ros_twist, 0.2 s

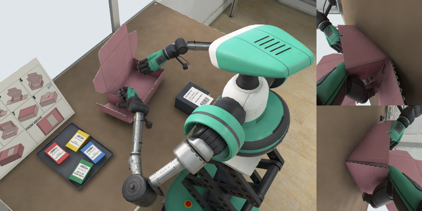R 570 -78 34, 77 8 -64, -9 100 2, 26, tips 16 28 124, 21 69 125, 4 68 125, -13 69 122, -27 71 110. L 522 148 28, 76 23 -61, -18 97 13, 17, tips 15 -28 124, 20 -61 125, 4 -59 123, -12 -56 120, -28 -61 110. Base. Camera -107 746 1164, 34 -49 -80, -80 -60 3

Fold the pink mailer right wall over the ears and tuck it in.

right_twist: {linear: {x: 0.000, y: 0.000, z: 0.000}, angular: {x: 0.00, y: 0.00, z: 0.00}}
right_gripper: {position: 0.033}
right_thumb: {thumb_x: 0.000, thumb_y: 0.000, thumb_z: 0.000}
right_index: {index_x: 0.000, index_y: -0.007, index_z: -0.001}
right_middle: {middle_x: 0.000, middle_y: 0.000, middle_z: 0.000}
right_ring: {ring_x: 0.000, ring_y: 0.000, ring_z: 0.000}
right_little: {little_x: 0.000, little_y: 0.009, little_z: 0.000}
left_twist: {linear: {x: 0.000, y: 0.000, z: 0.000}, angular: {x: 0.00, y: 0.00, z: 0.00}}
left_gripper: {position: 0.038}
left_thumb: {thumb_x: 0.000, thumb_y: 0.010, thumb_z: 0.002}
left_index: {index_x: 0.005, index_y: -0.023, index_z: 0.006}
left_middle: {middle_x: 0.000, middle_y: -0.027, middle_z: 0.005}
left_ring: {ring_x: 0.000, ring_y: 0.002, ring_z: -0.006}
left_little: {little_x: -0.010, little_y: -0.024, little_z: 0.001}
cmd_vel: {linear: {x: 0.000, y: 0.000}, angular: {z: 0.00}}
